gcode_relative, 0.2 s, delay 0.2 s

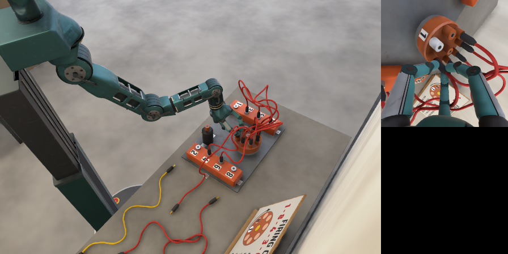R 601 -150 151, 41 -61 -68, 37 -57 73, 14, tips 0 -22 152, 10 6 150, -11 6 150. Base. Camera 149 -841 1180, 20 61 -77, 91 -41 -8

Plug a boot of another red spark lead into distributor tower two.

G91 G1 X-0.7 Y0.7 Z4.0 A0.0 B0.0 C0.0 S0.0
